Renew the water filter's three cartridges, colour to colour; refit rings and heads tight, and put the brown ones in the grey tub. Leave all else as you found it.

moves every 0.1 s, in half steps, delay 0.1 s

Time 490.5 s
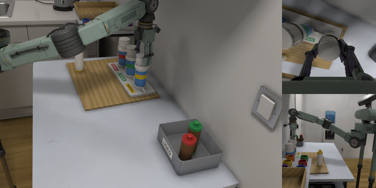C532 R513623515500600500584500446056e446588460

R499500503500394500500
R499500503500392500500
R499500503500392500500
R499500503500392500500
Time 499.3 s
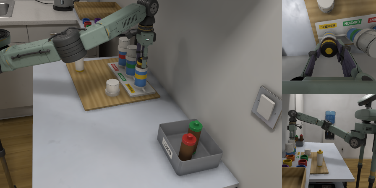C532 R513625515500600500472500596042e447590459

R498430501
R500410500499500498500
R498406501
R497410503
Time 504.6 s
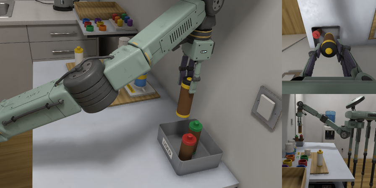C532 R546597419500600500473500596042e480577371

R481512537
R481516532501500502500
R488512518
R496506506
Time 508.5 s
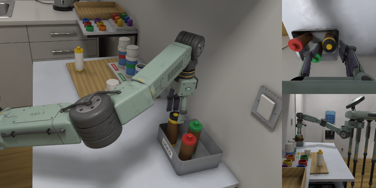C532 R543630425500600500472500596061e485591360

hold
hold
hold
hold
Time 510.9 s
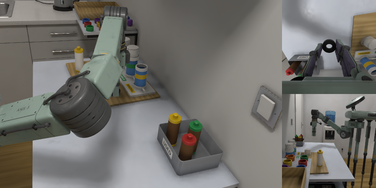C532 R483621444501600500473500596039e479581356

R475504508
hold
R500500500
R500500500
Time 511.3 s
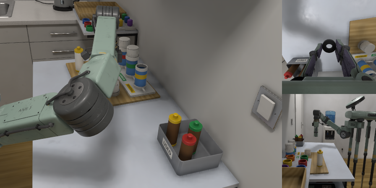C532 R481621444500600500473500596039e479581356

hold
B500502500
B500506500
B500510500
B500514500
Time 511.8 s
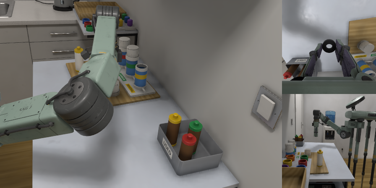C532 R480621446500600500473500596039e478581359

B500517500
B500521500
B499524501
B499528501
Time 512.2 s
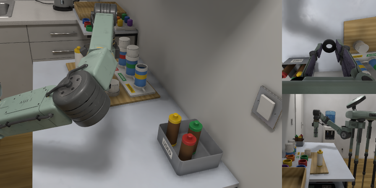C532 R478621455500600500473500596039e476581367

B499531500
B500533500
B500536500
B500537501
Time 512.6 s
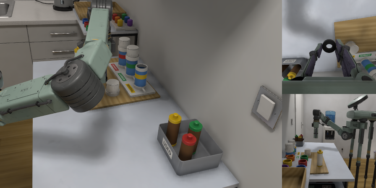C532 R473621469500600500473500596039e471581381

B499539501
B499542500
B499543500
B500544500
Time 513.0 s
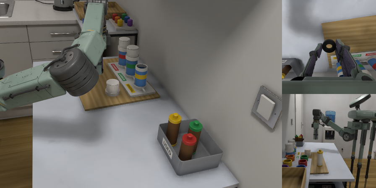C532 R465621488500600500473500596039e464581398

B500543501
B499544501
B499544501
B499544500
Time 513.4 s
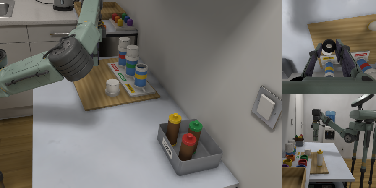C532 R460621504500600500472500596039e458581416

B500543500
B500541500
B500540500
B499538500
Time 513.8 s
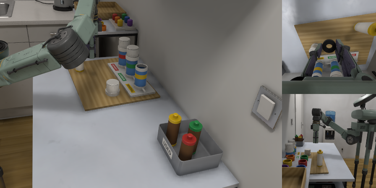C532 R454621521500600500473500596039e452581433

B499535501
B499532501
B500530500
B500527500
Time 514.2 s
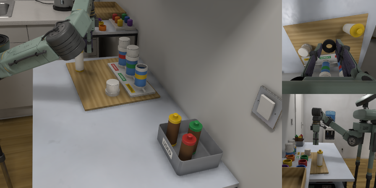C532 R448621535500600500472500596039e447581447

B500523500
B500520500
B500517500
B499512501
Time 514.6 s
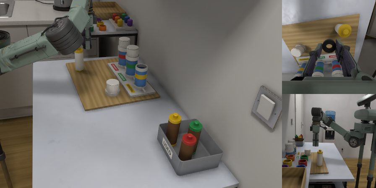C532 R445621544500600500472500596039e444581456

B499509500
hold
hold
hold
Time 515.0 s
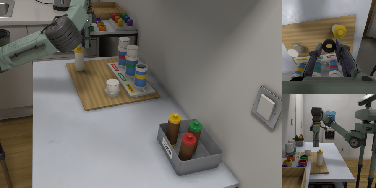C532 R444621546500600500472500596039e443581458

hold
hold
R490498507
R479494511
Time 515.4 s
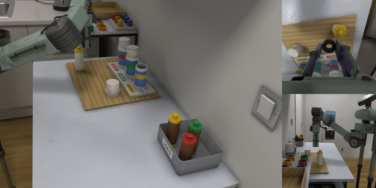C532 R444621546500600500472500596039e443581458

R464492522
R455494528e509500531
R460500524e518516532
R472506516e515518524
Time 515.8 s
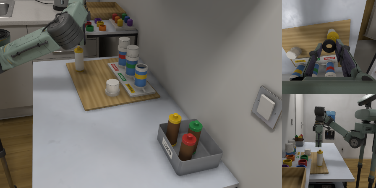C532 R436620551500600500472500596039e445581464

R486506508
R496504502
R500502500
R500502500
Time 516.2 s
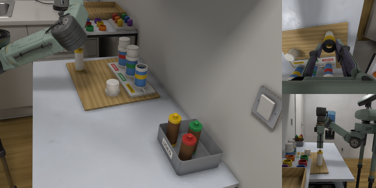C532 R434621552500600500472500596039e446582465

hold
hold
R498512501
R494522501
R496522502
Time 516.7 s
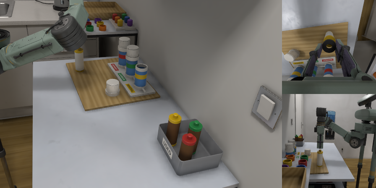C532 R433623552500600500472500596039e446583465

R500520500
R500520500
R500518500
R500512500
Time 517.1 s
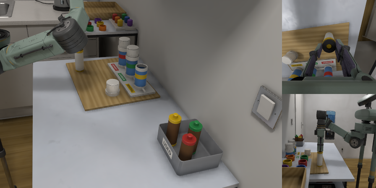C532 R433627552500600500472500596039e447585465

hold
hold
hold
R500500500500500500521
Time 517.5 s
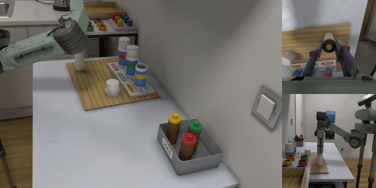C532 R433628552500600500472500596039e447585465

hold
hold
hold
hold
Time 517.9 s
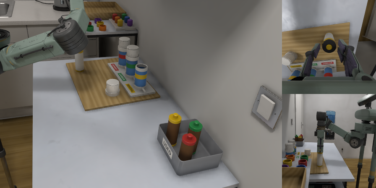C532 R433628552500600500472500596061e447585465

hold
R500510500
R501532502
R501536502
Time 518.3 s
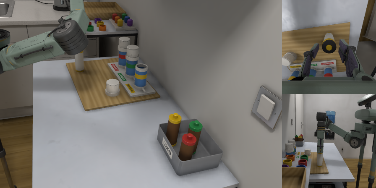C532 R433631552500600500472500596061e448586465

R498522501
hold
R500502500
hold
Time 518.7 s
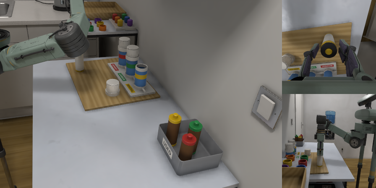C532 R433634552500600500472500596061e448588464

hold
hold
R500500500500500500471
hold
hold
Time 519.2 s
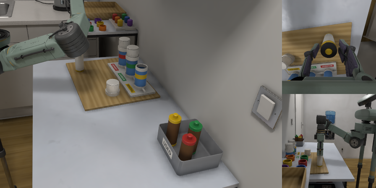C532 R433634552500600500472500596053e448588464

hold
hold
hold
hold
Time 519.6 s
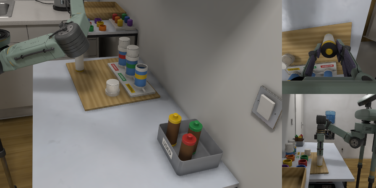C532 R433634552500600500472500596042e448588464

hold
R500486500
R500462500
R506442498
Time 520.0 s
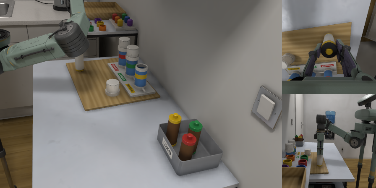C532 R433629552500600500472500596042e448586465

R515436494
R535438485
R562442473
R582448463
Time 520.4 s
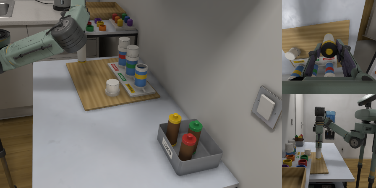C532 R441617549500600500472500596042e446583463

R590454457
R591460454e491494480
R593464453
R595466453
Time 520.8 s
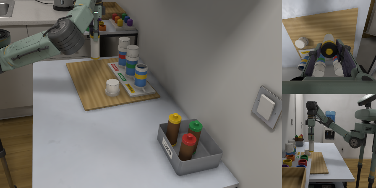C532 R461608540499600500472500596042e444583458

R595470453
R598474454
R596478455e496486506
R596482455e494480511
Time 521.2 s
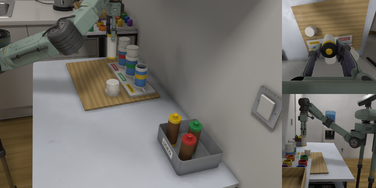C532 R485601528499600500472499596042e444582459

R600484453e494480518
R598490454e498484527
R600496455e505490537
R586502463e508498540
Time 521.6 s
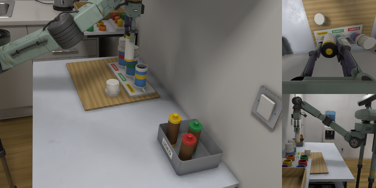C532 R506599518499600501472499596042e444579465

R564510472
R539512483
R517508495
R504504500
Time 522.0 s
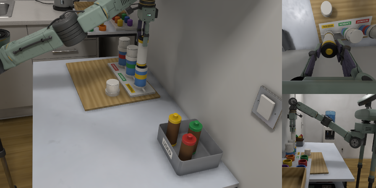C532 R513601515500600500472500596042e446580470

R501502502
hold
hold
hold
R499504503
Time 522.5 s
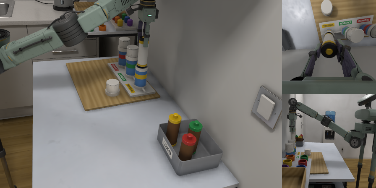C532 R513601515500600500472500596042e446580470

R499512503
R499530503
R500546500
R500564500
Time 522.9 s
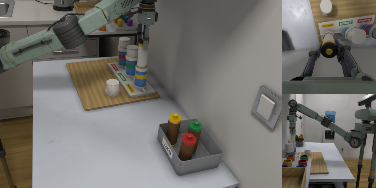C532 R513608515500600500472500596042e446583466

R499574498
R500576500
R500568500
R500548500
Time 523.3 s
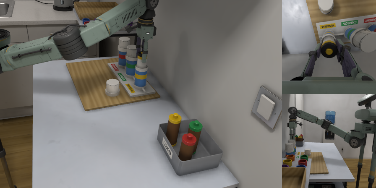C532 R513625515500600500472500596042e448591459

R499526498
R500510500
hold
hold
R500502500500500500540
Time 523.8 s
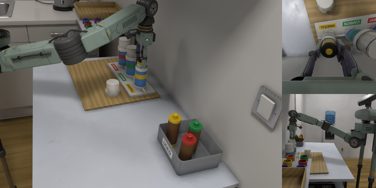C532 R513627515500600500472500596042e448592458

hold
hold
hold
hold
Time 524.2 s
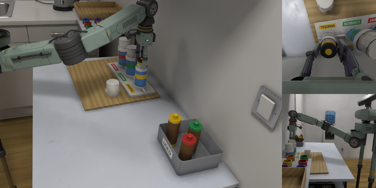C532 R513627515500600500472500596061e448592458

hold
hold
hold
R500488500
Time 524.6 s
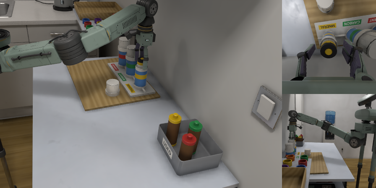C532 R513627515500600500472500596082e448592458

R500468500
R500454500
R500452500
R487456495500496500500
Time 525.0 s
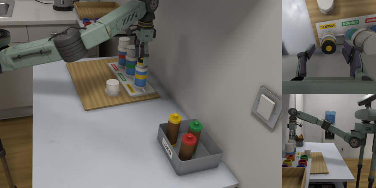C532 R513620515500600500472500596082e448588461

R468464486500492500500
R445474474500488500500
R425488467500486500500
R418508466500486500500
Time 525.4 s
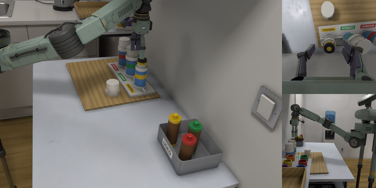C532 R504613511500600500466500594082e443586450

R421530469499484503500
R430552474499484503500
R444570481501484502500
R455584487501484502500
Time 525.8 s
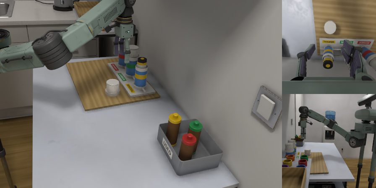C532 R486623504501600500454501589082e437592435

R470588491501484502500
R480582493501486502500e493540473
R488564497501490502500
R495538498501494502500
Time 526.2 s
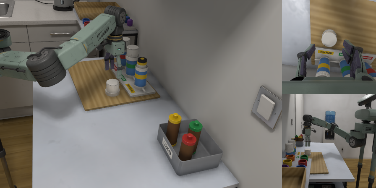C532 R482639503501600500445500584082e435600428

R498518501
R500508500
hold
hold
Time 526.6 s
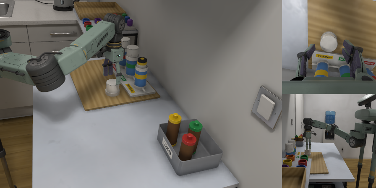C532 R481643503500600500444500583082e435602428

hold
R500518500
R497538499
R499544498
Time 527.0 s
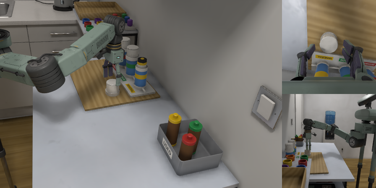C532 R481648503500600500444500583082e435604427

R500538500
R500528500
R500520500
hold
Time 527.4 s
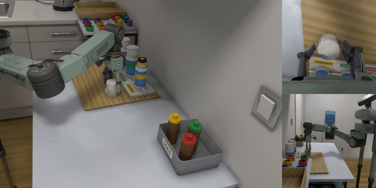C532 R481653503500600500444500583082e435607426

hold
hold
R500500500498498501466
hold
R500500500500500500500
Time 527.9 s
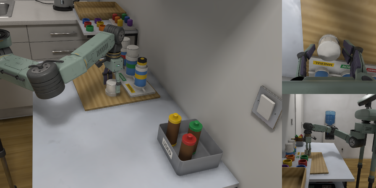C532 R481654503500600500443500582076e435607427

hold
hold
hold
hold
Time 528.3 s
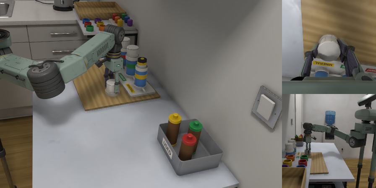C532 R481654503500600500444500583057e435607426

hold
R501488502
R502466504
R505438507500502500500
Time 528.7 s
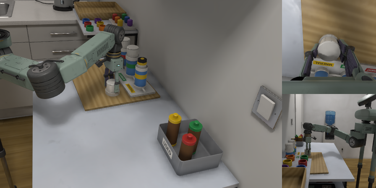C532 R481650503500600500444500583056e435606427

R508412509500504500500
R515400509500506500500
R520400507500506500500
R530404504499504498500
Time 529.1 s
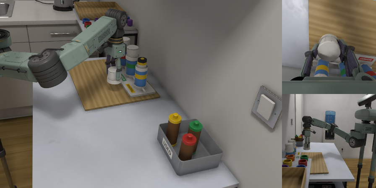C532 R484630504500600500447500585056e437595433

R542408506499504498500
R556416513500506500500
R570432520500506500500
R580450529499504498500
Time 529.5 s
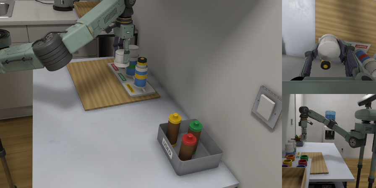C532 R494613507499600500450499586056e441586446

R585472535499504498500
R574492536498504496500
R556510528498504496500
R534518518
